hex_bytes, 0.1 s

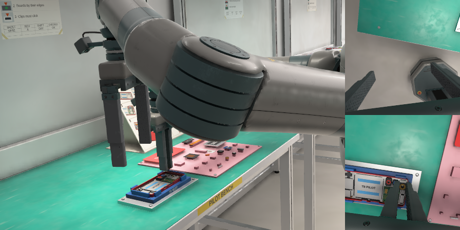R -51 425 1242, 0 100 0, 57 0 82, 15. L -91 229 783, 0 100 0, 27 0 96, 128. Camera 476, -2 22 98, 100 7 0

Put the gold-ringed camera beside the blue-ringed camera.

800800827800800801E94801801800800800801000
